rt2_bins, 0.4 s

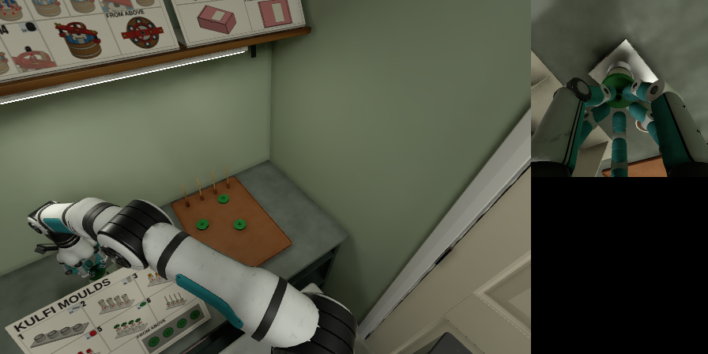R 671 373 116, -4 1 -100, 12 -99 -2, 25, tips 0 -21 146, 19 -6 146, 12 16 147, -12 16 147, -19 -6 146. Base. Camera 11 143 912, 59 -42 -69, -57 -82 0

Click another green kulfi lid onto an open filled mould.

0 133 64 143 127 126 120 215 128 128 128 128 128 128 128 128 128 128 128 128 128 128 128 128 128 128
